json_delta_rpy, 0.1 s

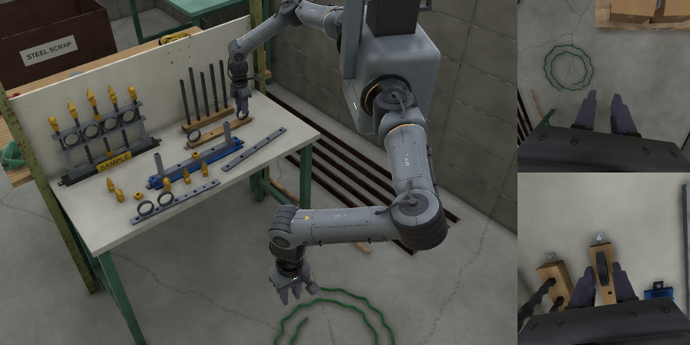R 419 -587 72, 0 0 -100, -54 84 0, 30. L 331 474 175, 0 0 -100, 92 38 0, 26. Base. Camera 411 1201 1260, -2 -75 -66, -100 7 -5

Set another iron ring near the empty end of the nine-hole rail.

{"right": {"position": {"x": 0.0, "y": 0.2, "z": 0.6}, "grip": 0.00}}
